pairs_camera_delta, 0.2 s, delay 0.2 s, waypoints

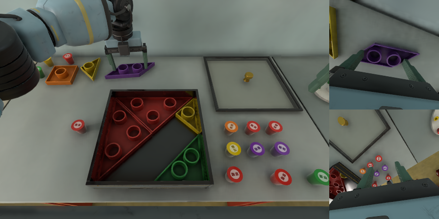R 349 -38 321, 0 58 82, 90 35 -24, 60. L -131 -166 592, 0 58 82, 100 -8 5, 108. Base. Head 0 55. Camera 420, 0 -58 -82

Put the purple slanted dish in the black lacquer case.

R: position x=+0 y=+0 z=+0 | L: position x=+0 y=-1 z=-2 rotation rx=+0.4 ry=-0.2 rz=-0.7 grip=-25 | base forward=+0 left=+0 turn_left=+0.0 | head pan=-0.1 tilt=-0.1
